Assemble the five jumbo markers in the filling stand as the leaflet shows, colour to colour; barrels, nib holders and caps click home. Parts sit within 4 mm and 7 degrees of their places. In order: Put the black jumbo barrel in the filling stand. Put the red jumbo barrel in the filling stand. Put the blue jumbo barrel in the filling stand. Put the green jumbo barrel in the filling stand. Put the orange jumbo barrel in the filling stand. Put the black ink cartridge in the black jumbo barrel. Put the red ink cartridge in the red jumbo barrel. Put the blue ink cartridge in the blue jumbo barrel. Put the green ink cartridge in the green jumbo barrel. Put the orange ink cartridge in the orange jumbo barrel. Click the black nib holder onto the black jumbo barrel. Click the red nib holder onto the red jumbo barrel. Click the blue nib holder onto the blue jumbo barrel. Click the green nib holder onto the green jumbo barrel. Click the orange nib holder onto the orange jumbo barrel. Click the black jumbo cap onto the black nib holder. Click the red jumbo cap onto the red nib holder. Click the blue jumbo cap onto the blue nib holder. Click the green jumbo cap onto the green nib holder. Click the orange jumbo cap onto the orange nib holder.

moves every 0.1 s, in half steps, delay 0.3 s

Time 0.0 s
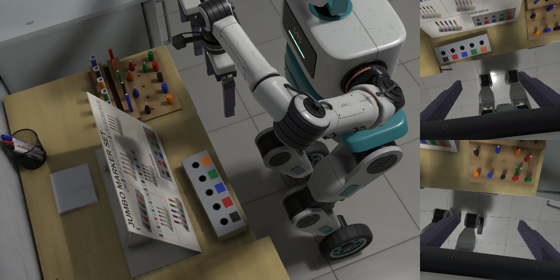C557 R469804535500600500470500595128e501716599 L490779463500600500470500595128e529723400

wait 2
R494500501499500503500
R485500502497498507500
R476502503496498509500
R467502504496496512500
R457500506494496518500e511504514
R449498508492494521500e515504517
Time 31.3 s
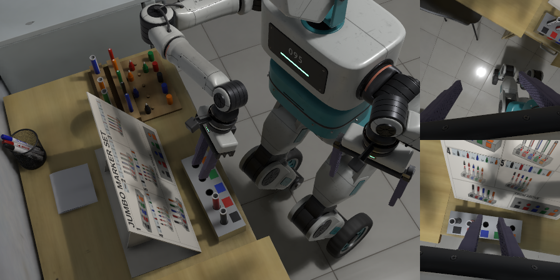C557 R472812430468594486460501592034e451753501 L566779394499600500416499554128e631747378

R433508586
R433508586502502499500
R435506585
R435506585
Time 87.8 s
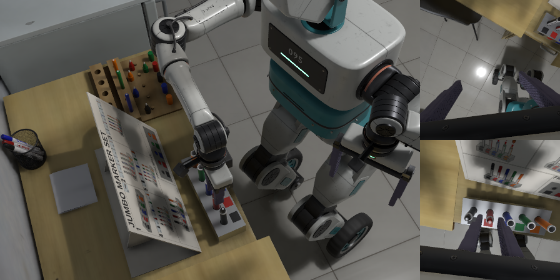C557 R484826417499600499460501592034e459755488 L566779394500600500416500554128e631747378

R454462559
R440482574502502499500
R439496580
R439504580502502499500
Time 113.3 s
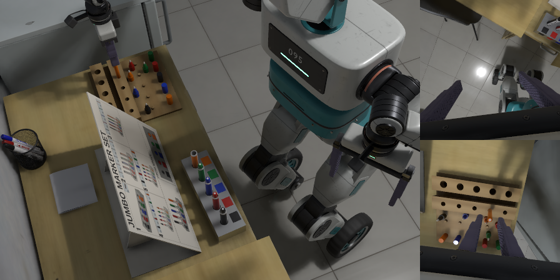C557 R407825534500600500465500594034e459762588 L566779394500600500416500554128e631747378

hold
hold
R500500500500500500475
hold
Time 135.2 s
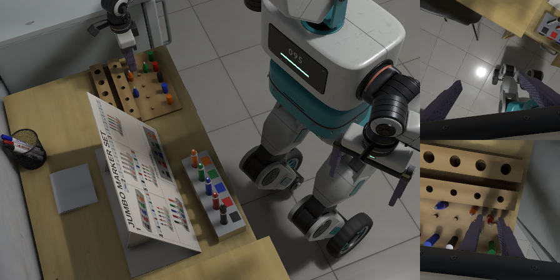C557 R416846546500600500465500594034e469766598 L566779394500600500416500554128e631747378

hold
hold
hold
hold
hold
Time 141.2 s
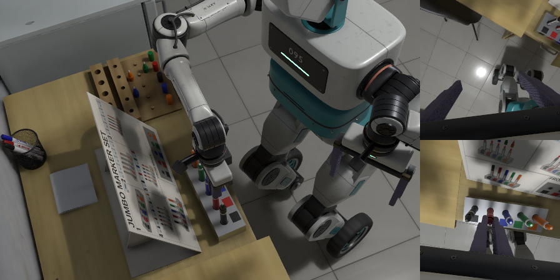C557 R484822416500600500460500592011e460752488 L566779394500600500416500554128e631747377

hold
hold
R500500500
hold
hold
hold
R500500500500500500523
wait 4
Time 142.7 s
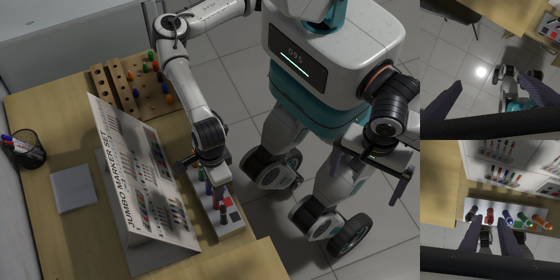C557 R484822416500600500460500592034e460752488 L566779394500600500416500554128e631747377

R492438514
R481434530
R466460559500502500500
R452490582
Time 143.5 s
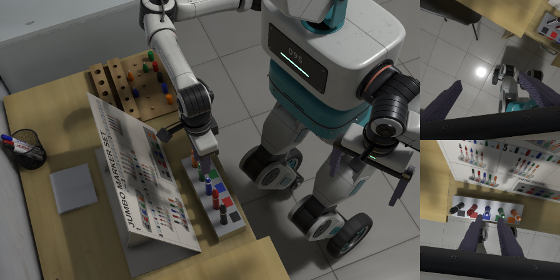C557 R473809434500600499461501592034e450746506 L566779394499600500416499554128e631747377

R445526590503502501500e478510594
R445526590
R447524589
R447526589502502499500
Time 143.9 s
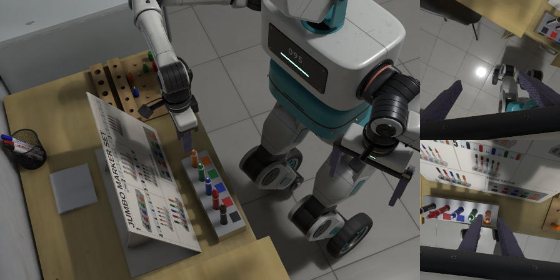C557 R463814451500600499462501592034e444749522 L566779394499600500416499554128e631747377

R447526589
R447526589
R447526589
R447524589503502501500e523514582
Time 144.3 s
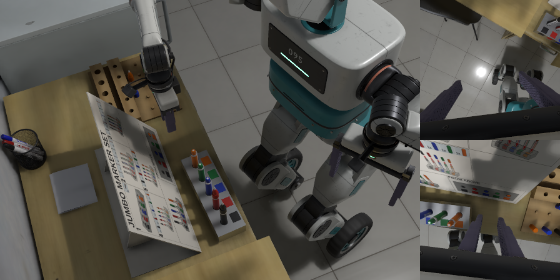C557 R451820472500600499463501593034e442753544 L566779394499600500416499554128e631747377

R444524588e527514578
R446524587500502500500e532514574
R447526589
R447524586501502502500
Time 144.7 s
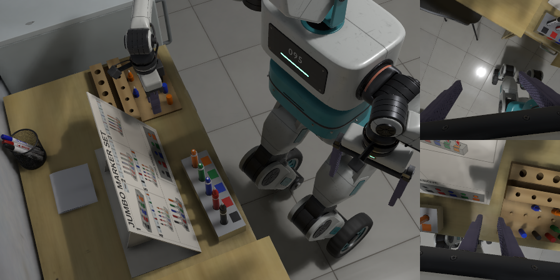C557 R439826492500600500463500593034e446758564 L566779394499600500416499554128e631747377

R450524580
R460524565
R475520544
R486512523
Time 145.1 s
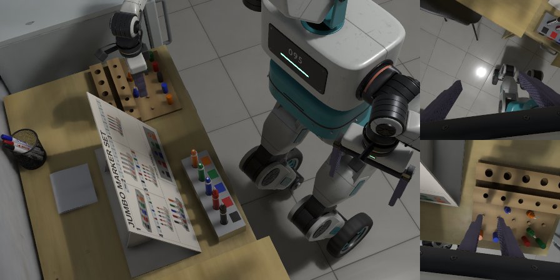C557 R426832513500600500464500593034e455762583 L566779394500600500416500554128e631747377

R494506509
hold
hold
R502510499
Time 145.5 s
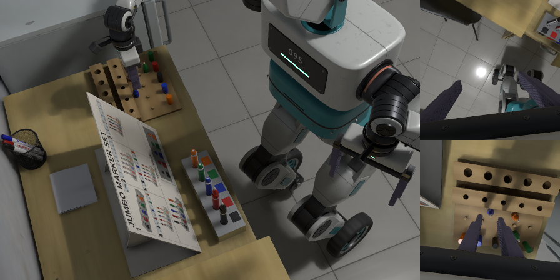C557 R422835520500600500465500594034e458763586 L566779394500600500416500554128e631747377

R502522499
R501536502
R500542500
R500536500
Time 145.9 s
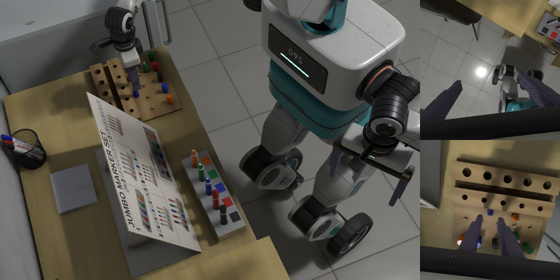C557 R423837520500600500465500594034e458764586 L566779394500600500416500554128e631747378

R500524500
hold
R500502500
R500500500500502500466
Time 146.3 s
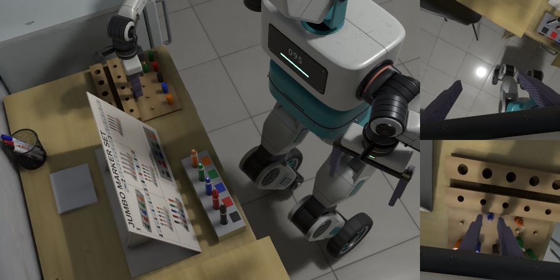C557 R423845520500600500465500594034e457765585 L566779394500600500416500554128e631747378

hold
hold
hold
hold
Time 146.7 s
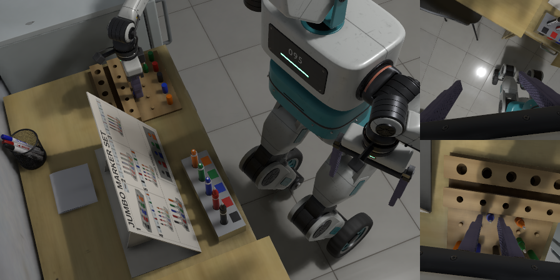C557 R423846520500600500465500594026e457765585 L566779394500600500416500554128e631747377

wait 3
R500486500
R502470499
R505444492
R513426483
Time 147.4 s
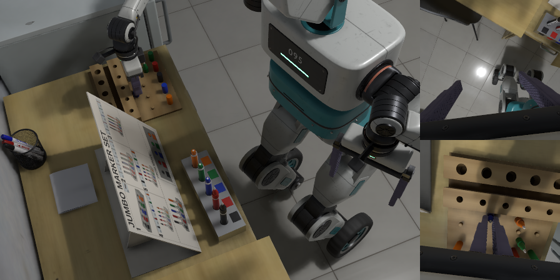C557 R423846520500600500465500594011e457765585 L566779394500600500416500554128e631747378

R531434460e487478480
R548452433501498497500
R555466417
R559474412500498500500
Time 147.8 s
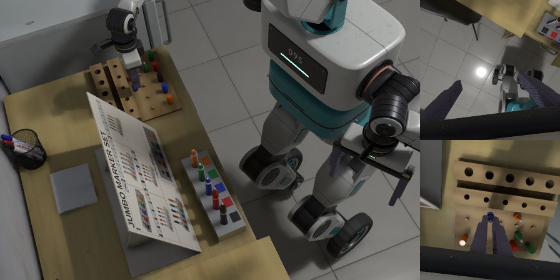C557 R425832517500600500466500594011e456762584 L566779394500600500416500554128e631747377

R559476412
R556476412497498499500
R556478412499498498500
R558476410499498498500e477472413
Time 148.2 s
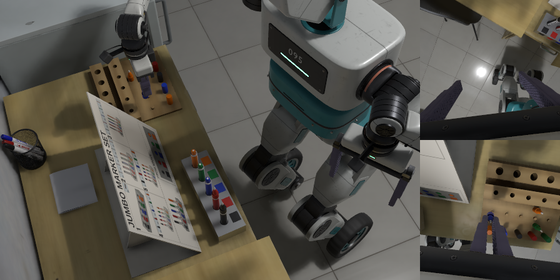C557 R436825501500600501464499593011e450759574 L566779394500600500416500554128e631747377

R557476409
R555476410498498501500
R556476412
R556476412499498498500
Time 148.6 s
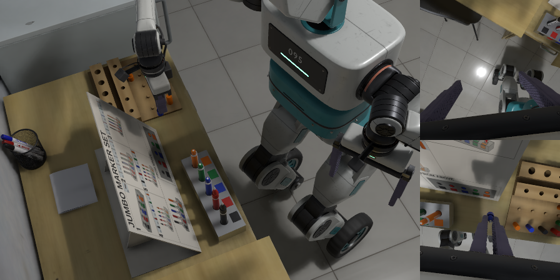C557 R448820481500600501463499593011e443754556 L566779394500600500416500554128e631747377

R556476412499498498500
R555476410e520474403
R555474410497498499500
R554476413
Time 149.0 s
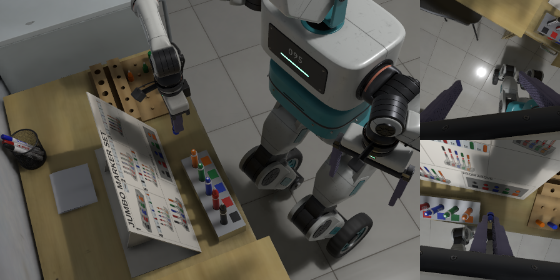C557 R461815461500600501462499592011e442750533 L566779394500600500416500554128e631747377

R553480418498498501500
R546484427498498501500
R533490447
R520498467
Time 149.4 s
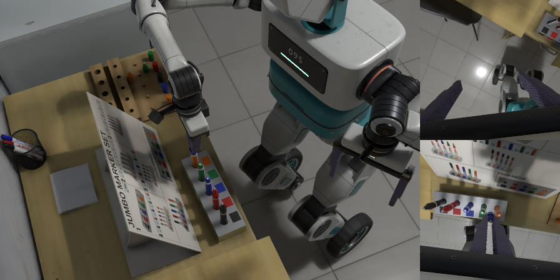C557 R473809441501600501461500592011e448745511 L566779394500600500416500554128e631747377

R508502486
hold
hold
hold
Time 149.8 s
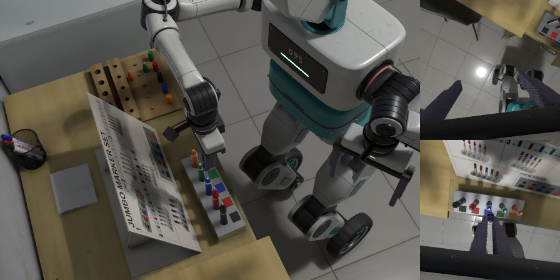C557 R481807429500600500460500592011e454744499 L566779394500600500416500554128e631747377

R498512501
R498526501
R498538501
R499544503
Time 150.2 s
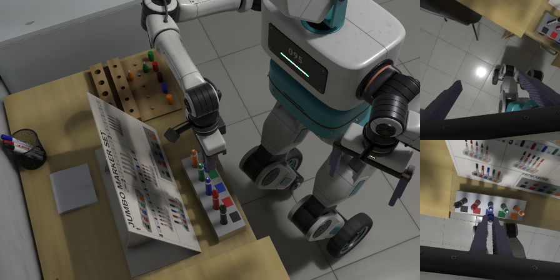C557 R481807428500600500460500592011e454744498 L566779394500600500416500554128e631747377

R498536501
R500524500
R500520500
R500522500
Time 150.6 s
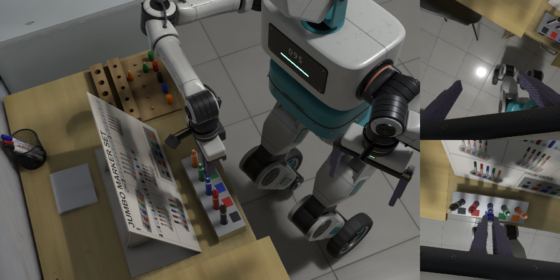C557 R481815428500600500460500592011e453748498 L566779394500600500416500554128e631747377

R500524500
R500524500
R498522501
R498526501
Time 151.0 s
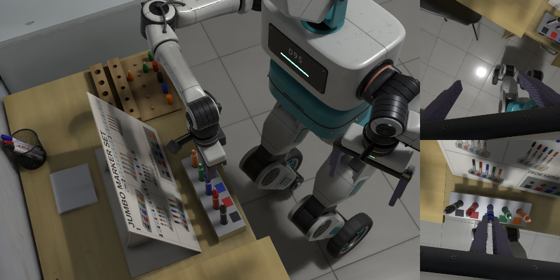C557 R481820428500600500460500592011e453751498 L566779394500600500416500554128e631747377

R498528501
hold
hold
R499516503
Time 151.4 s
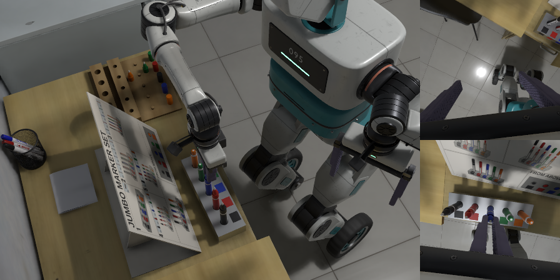C557 R480822428500600499460501592011e453752498 L567779395499600500416500554128e631747377

R501506502
R501500502
R501496502
hold
hold
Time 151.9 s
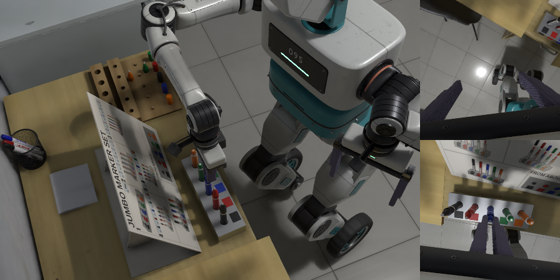C557 R480822428500600499460500592011e453752498 L566779394500600500416500554128e631747377

R500496500502500499523
hold
R500496500500500500500
hold
R500498500
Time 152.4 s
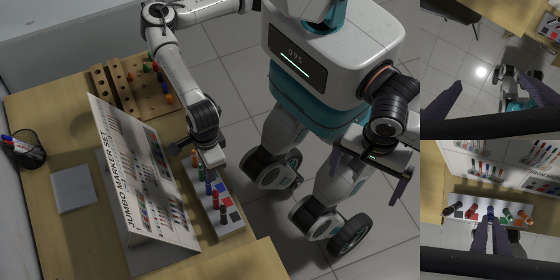C557 R480822428500600500460500592011e453752498 L566779394500600500416500554128e631747377

R500488500
R499476503
R494456513
R486446530e492466529
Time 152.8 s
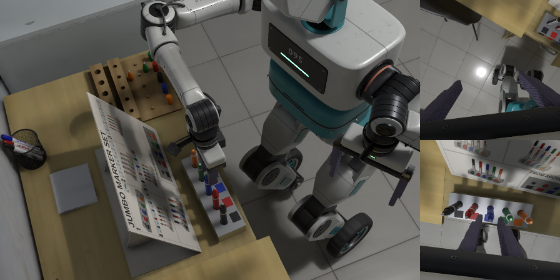C557 R480821428500600500460500592034e453751498 L566779394500600500416500554128e631747377

R474464556
R463490581
R458508592502502499500
R458518592
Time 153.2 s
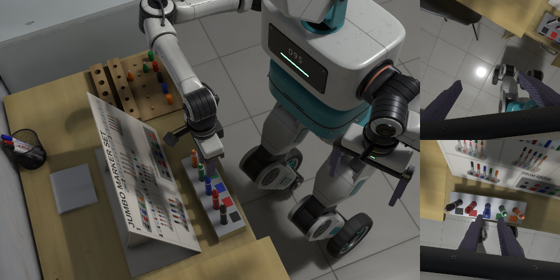C557 R478812433500600500460500592034e450746506 L566779394500600500416500554128e631747377

R457522590
R457522590500502500500
R458520592e491514600
R458520592e500510599
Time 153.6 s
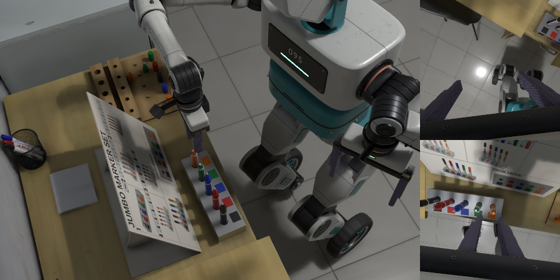C557 R469814453500600500461500592034e443749527 L566779394499600500416499554128e631747377

R457520590503502501500
R458520589
R458520592
R458520592
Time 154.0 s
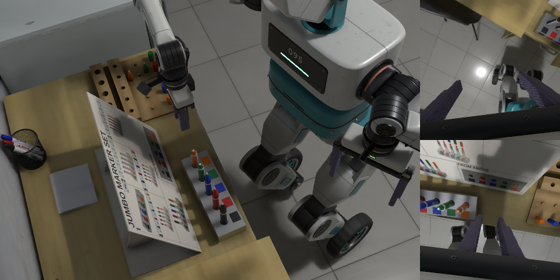C557 R461818471500600499461501592034e442751545 L566779394499600500416499554128e631747377

R457520590502502499500
R458520589
R457520590
R458520592501502502500
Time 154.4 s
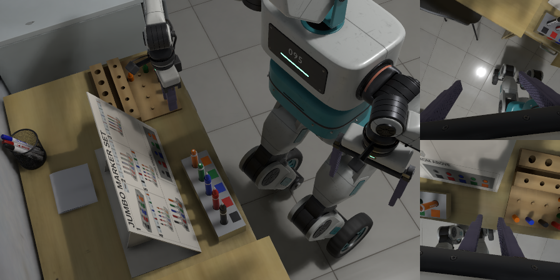C557 R450823494500600499462501593034e449758572 L566779394499600500416499554128e631747377

R458520592
R458518589
R457520590503502501500
R458520589
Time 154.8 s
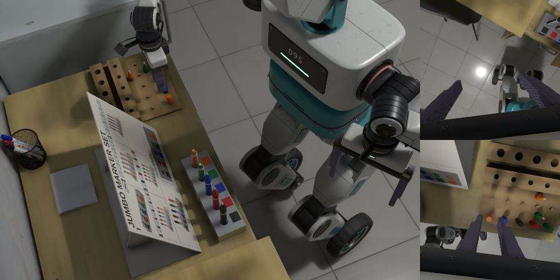C557 R442827512500600499464501593034e457762586 L566779394499600500416499554128e631747377

R462520582
R466520570
R476516548
R487514529
